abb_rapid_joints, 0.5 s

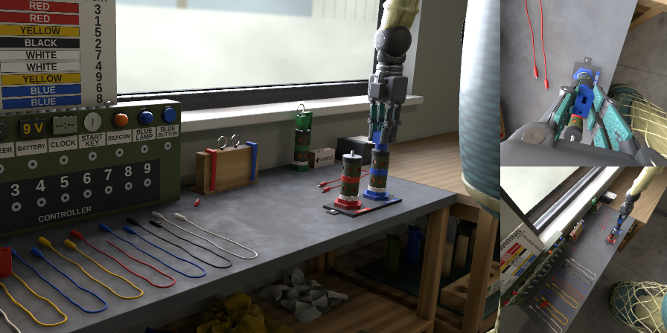R joints 140 28 -25 120 -12 -12 81, 511 -544 172, 0 0 -100, -96 27 0, 23. Torso joints 844. Base. Camera 5 784 423, 54 -80 -24, -82 -57 5
MoveAbsJ [139.5,27.8,-25.3,120.3,-12.2,-12.0,81.0], vmax, fine, tool0;
g_MoveTo 23.4;
Set_torso [844.1];
Set_base [0.0,0.0,0.0];

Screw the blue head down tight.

MoveAbsJ [139.2,27.4,-25.4,120.2,-9.9,-12.0,83.2], vmax, fine, tool0;
g_MoveTo 0.4;
Set_base [0.1,0.1,0.0];
